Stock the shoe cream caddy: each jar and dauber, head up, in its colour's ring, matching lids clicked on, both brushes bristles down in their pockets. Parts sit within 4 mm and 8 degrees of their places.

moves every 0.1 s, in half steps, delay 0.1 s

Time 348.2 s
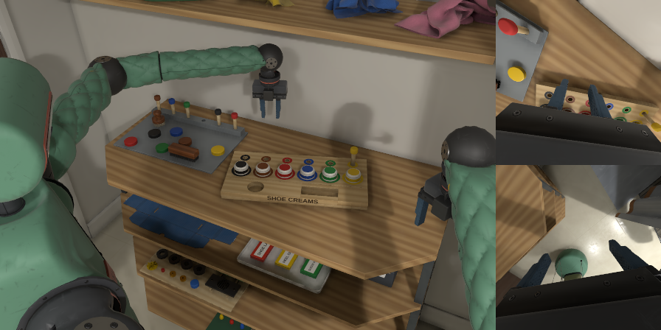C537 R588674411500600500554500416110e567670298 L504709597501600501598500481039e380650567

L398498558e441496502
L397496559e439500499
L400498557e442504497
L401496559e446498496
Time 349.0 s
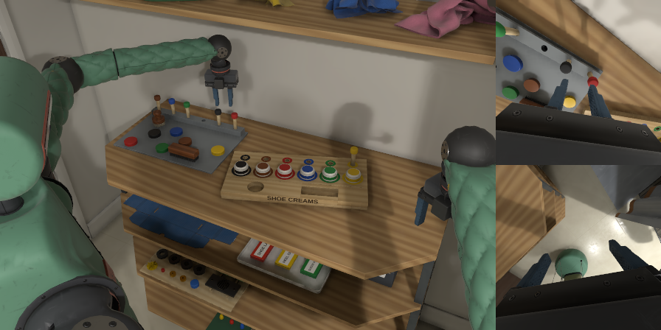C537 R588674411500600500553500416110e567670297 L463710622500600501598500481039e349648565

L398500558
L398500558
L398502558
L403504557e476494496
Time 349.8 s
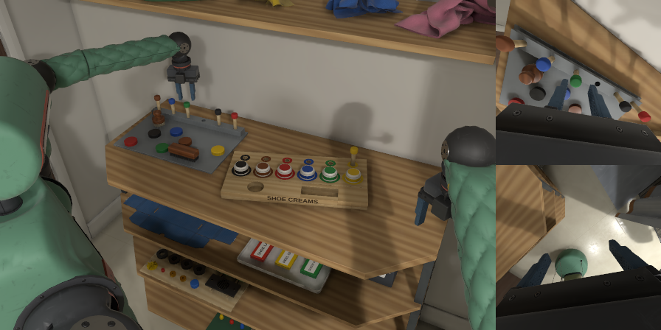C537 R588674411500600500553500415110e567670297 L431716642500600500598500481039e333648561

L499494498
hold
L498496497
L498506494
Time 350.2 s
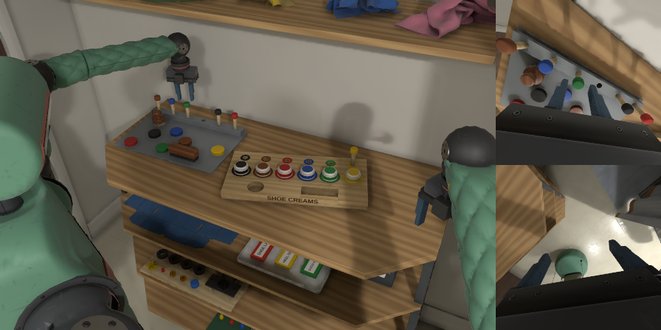C537 R588675411500600500554500416110e567670297 L431715642500600500598500481039e333648561

L499516493
L499526493
L499530496
L498526497
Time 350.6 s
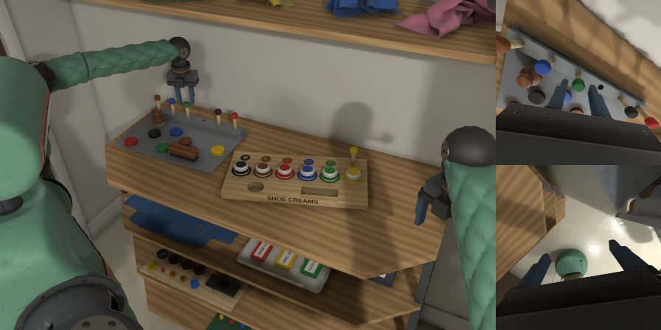C537 R588675411500600500554500416110e567670297 L431721641500600500598500481039e333649561

L499514498
L500504497
hold
hold
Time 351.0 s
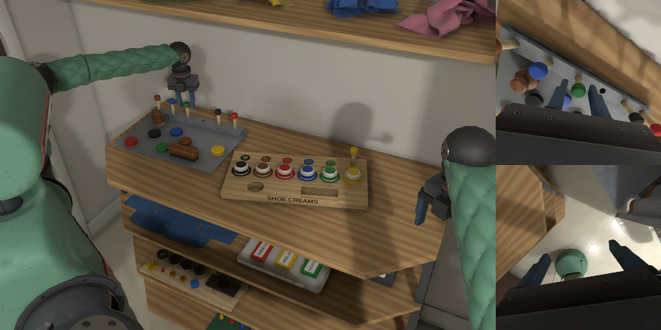C537 R588674411500600500553500416110e567670297 L431724642500600500598500481039e333649561

L498496497500500500481
hold
hold
hold
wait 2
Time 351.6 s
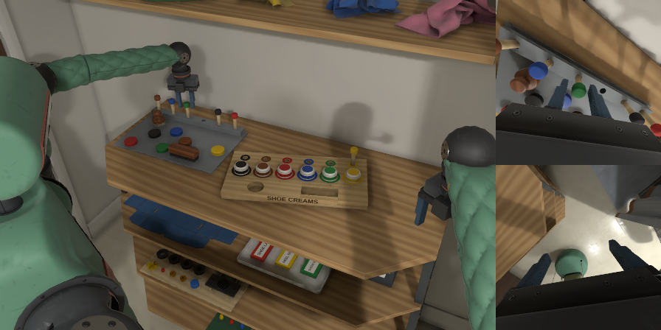C537 R588675411500600500553500416110e567670297 L431724642500600500598500481025e333649561

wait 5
L500494497
L502494496
hold
L501494494
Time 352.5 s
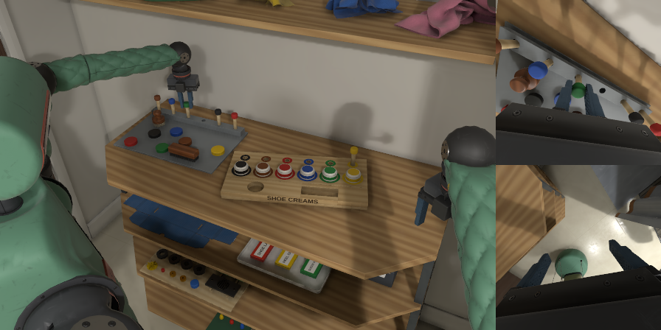C537 R588674411500600500554500416110e567670297 L431723641500600500598500481024e333649561

hold
hold
L500486497
L500474497
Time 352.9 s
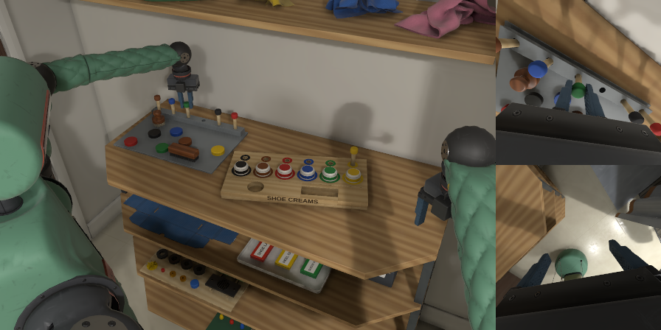C537 R588674411500600500554500416110e567670297 L431723641500600500598500481024e333649561

L499462498
L501456494
L516454475
L536456452
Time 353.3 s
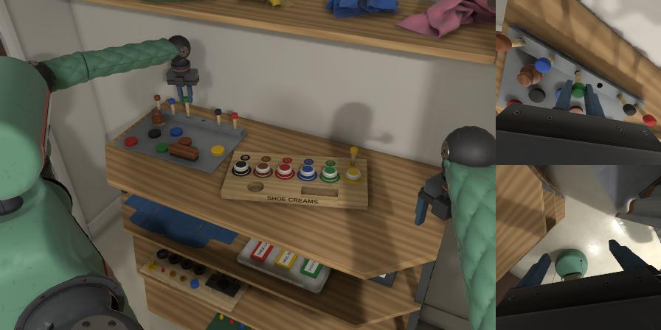C537 R588674411500600500553500415110e567670297 L433715640500600500598500481024e332648561

L557470430
L572482419e533498510
L581490415
L583490418
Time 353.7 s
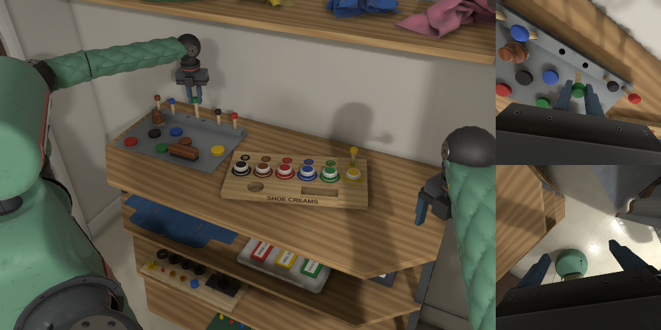C537 R588674411500600500553500415110e567670297 L446711625500600501598500481024e335647562

L587492420
L590490423
L590490430e573502517
L591490432
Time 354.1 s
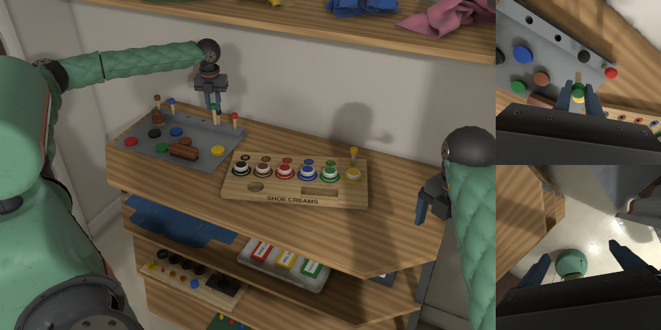C537 R588675411500600500554500416110e567670297 L464711609500600500598500481024e345648565

L595490434
L598492434
L598494440
L599494441e602508507
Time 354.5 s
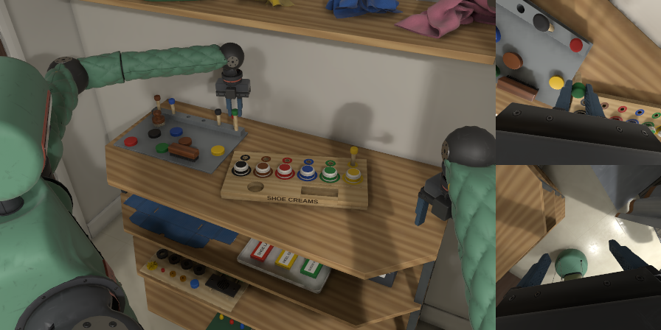C537 R588675411500600500554500416110e567670298 L484710597500600500598500481024e360649567

Re501504512 L599496441e605506505
L600496443e607508501
L601500445e612514497
L604496445e614508493
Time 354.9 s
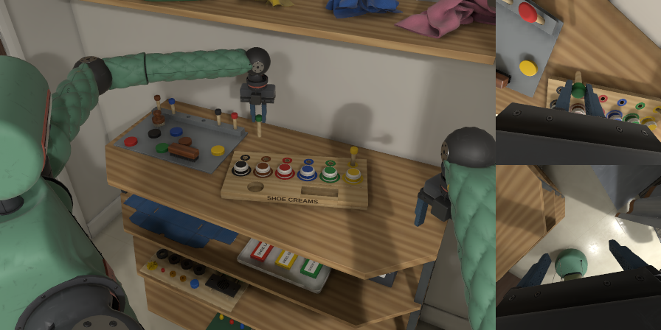C537 R588674411500600500553500416110e567670297 L505710585500600500598500481024e379650567

L600498446e615508489
L601498445e612510484
L600500443e618510479
L600502443e614512475
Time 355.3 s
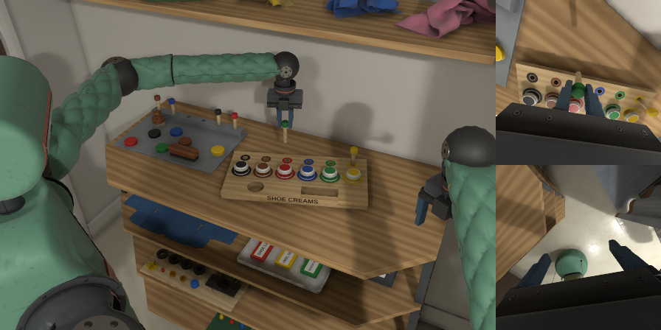C537 R588675411500600500554500416110e567670298 L526710575500600500598500481024e399651565

L600502443e621510470
L600504440e617510465
L598502440
L590504443
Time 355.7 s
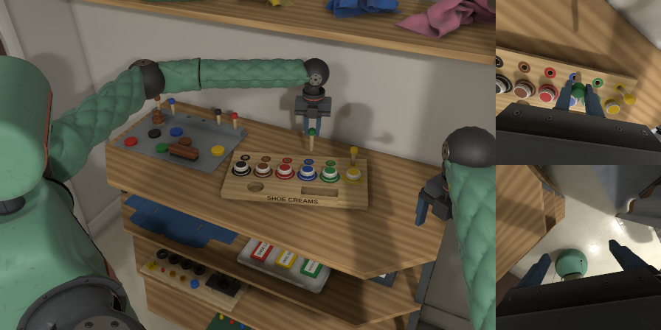C537 R588675411500600500554500416110e567670298 L547712563500600500598500481024e419651559

L567516456
L539526472
L514522489
hold
